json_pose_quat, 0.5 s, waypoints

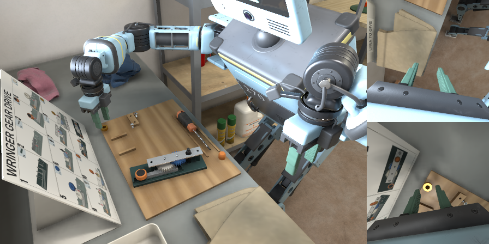R 593 -294 851, -1 0 -100, -80 -60 0, 39. L 364 310 1027, 0 0 -100, -100 0 0, 48. Base. Camera 766 516 1466, -41 -66 -64, -83 56 -4
{"right": {"position": [0.593, -0.294, 0.851], "rotation": [0.001, 0.895, -0.447, -0.003], "gripper": 0.039}, "left": {"position": [0.364, 0.310, 1.027], "rotation": [0.002, 0.708, -0.706, 0.001], "gripper": 0.048}, "base": [0.000, 0.000, 0.000]}

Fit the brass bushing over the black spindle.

{"right": {"position": [0.594, -0.294, 0.826], "rotation": [0.002, 0.895, -0.446, -0.001]}}
